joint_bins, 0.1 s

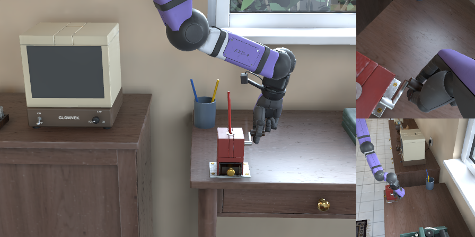R joints -20 16 59 -52 -72 -16, 319 215 81, -17 -42 -89, -1 91 -42, 0, tips 15 40 121, 17 52 120, 7 33 70, -8 29 64, -17 31 57. Torso joints 489. Base. Camera 158 -1135 655, -4 93 -36, 100 4 -1

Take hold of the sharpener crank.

128 129 120 140 133 115 0 128 128 128 128 128 128 128 128 128 128 128 128 128 128 128 128 128 128 128
